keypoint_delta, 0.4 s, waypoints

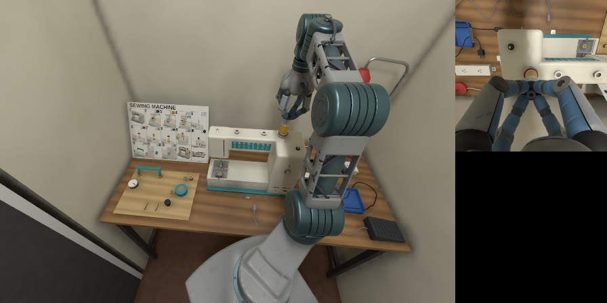R 222 414 573, 0 100 0, -64 0 77, 18, tips 0 -18 158, 18 0 158, 0 19 158, -19 0 159. Base. Head -26 47. Camera 1533, 0 74 68, 100 0 0

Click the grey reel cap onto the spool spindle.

R500502500491500512510500490t500508496i490500495m500490495r511500495 B500500500
